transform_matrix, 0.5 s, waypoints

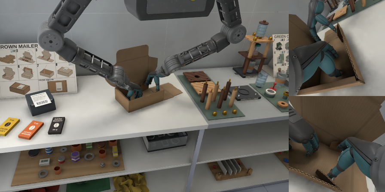R 183 -51 53, -2 12 -99, 98 21 1, 96, tips 17 -11 124, 22 106 124, 3 105 126, -13 107 121. L 138 77 17, -1 -1 -100, -38 93 0, 51, tips 15 -13 124, 21 -79 125, 4 -80 125, -13 -80 122. Base. Camera -872 456 762, 77 -33 -55, -37 -93 5
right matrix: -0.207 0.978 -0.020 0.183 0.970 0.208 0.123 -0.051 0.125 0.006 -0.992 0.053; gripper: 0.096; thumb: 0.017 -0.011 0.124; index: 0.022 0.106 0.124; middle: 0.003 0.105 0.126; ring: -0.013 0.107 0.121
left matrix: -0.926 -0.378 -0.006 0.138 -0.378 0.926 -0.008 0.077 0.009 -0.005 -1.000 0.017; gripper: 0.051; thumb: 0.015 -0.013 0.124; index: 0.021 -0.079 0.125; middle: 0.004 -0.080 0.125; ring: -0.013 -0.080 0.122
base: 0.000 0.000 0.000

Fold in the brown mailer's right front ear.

right matrix: -0.206 0.978 -0.012 0.179 0.975 0.206 0.088 -0.039 0.088 0.006 -0.996 0.053; thumb: 0.020 -0.014 0.122; index: 0.021 0.106 0.124; middle: 0.004 0.108 0.125; ring: -0.012 0.107 0.122
left matrix: -0.926 -0.378 0.000 0.137 -0.378 0.926 0.003 0.083 -0.001 0.002 -1.000 0.003; gripper: 0.036; thumb: 0.015 -0.020 0.124; index: 0.021 -0.076 0.125; middle: 0.004 -0.079 0.125
